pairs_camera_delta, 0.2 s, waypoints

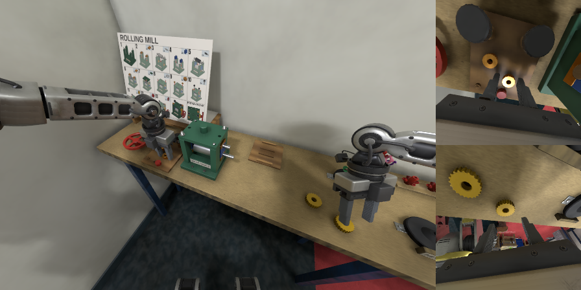R 355 186 373, 6 97 24, 99 -8 8, 55. L -206 39 569, 0 72 70, 92 27 -29, 37. Base. Camera 1291, 0 -72 -70

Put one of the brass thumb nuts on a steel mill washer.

R: position x=+0 y=+0 z=+0 | L: position x=+1 y=+0 z=+1 rotation rx=+0.1 ry=+0.0 rz=+0.0 grip=-23 | base forward=+0 left=+0 turn_left=+0.0
